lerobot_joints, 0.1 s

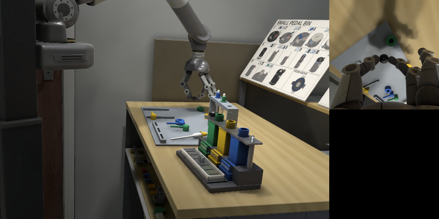R joints 4 58 4 74 -19 56 54, 730 -14 911, 1 0 -100, 39 -92 0, 23, tips 0 -25 176, 30 98 175, 0 22 178, -30 101 174. Torso joints 866. Base. Camera -450 -1146 1234, 64 73 -24, 76 -65 6
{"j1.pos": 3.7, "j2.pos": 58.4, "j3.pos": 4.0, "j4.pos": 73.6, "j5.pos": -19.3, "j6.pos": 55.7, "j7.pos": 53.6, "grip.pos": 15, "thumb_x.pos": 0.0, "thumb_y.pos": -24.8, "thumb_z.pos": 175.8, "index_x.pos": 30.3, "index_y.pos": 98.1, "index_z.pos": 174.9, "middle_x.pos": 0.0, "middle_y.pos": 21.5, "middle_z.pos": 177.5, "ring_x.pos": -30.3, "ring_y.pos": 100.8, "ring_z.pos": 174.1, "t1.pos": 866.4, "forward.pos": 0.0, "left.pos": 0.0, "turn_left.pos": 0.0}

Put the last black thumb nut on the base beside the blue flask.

{"j1.pos": 5.2, "j2.pos": 52.3, "j3.pos": 4.7, "j4.pos": 76.3, "j5.pos": -21.0, "j6.pos": 60.2, "j7.pos": 49.8, "grip.pos": 6, "thumb_x.pos": 0.0, "thumb_y.pos": -17.3, "thumb_z.pos": 173.6, "index_x.pos": 30.3, "index_y.pos": 95.4, "index_z.pos": 175.8, "middle_x.pos": 0.0, "middle_y.pos": 10.8, "middle_z.pos": 173.8, "ring_x.pos": -30.3, "ring_y.pos": 99.6, "ring_z.pos": 174.5, "t1.pos": 866.3, "forward.pos": 0.0, "left.pos": 0.0, "turn_left.pos": 0.0}
